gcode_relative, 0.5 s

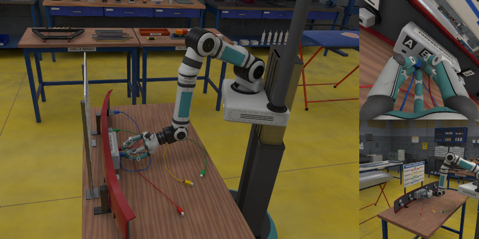R 583 328 83, 89 31 -32, 22 -93 -29, 21, tips 0 -18 147, 17 -6 146, 10 15 146, -12 14 146, -19 -4 146. Base. Camera 310 1441 910, 4 -87 -50, -99 -8 7

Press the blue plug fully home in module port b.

G91 G1 X-3.6 Y-1.8 Z-1.5 A-0.4 B0.7 C0.1 S22.8
M100 (ring) 0.9 -1.6 -1.3
M100 (little) 0.4 -1.2 0.3
